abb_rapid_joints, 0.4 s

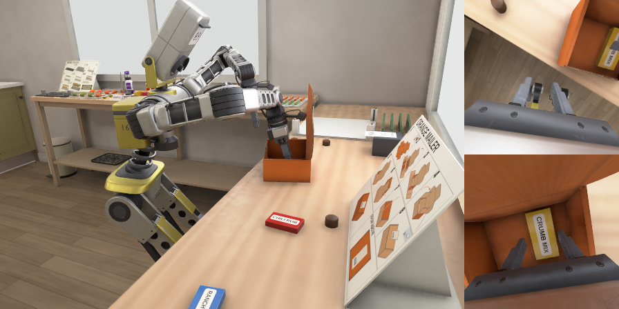R joints 105 23 -104 96 -92 76 -104, 491 -57 63, 27 -1 -96, -3 -100 0, 64. L joints 133 43 -116 124 -71 75 -107, 370 150 133, 17 0 -98, 0 -100 0, 40. Torso joints 283. Base. Camera 443 -1181 466, -12 94 -33, 99 12 -4
T_ROB_R: MoveAbsJ [105.5,22.5,-104.3,96.4,-92.0,76.2,-103.9], vmax, fine, tool0;
T_ROB_R: g_MoveTo 64.3;
T_ROB_L: MoveAbsJ [133.1,43.0,-116.3,124.0,-71.3,75.4,-107.2], vmax, fine, tool0;
T_ROB_L: g_MoveTo 40.1;
Set_torso [282.5];
Set_base [0.0,0.0,0.0];

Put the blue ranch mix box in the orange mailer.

T_ROB_R: MoveAbsJ [109.4,24.5,-101.5,98.2,-88.3,80.2,-104.4], vmax, fine, tool0;
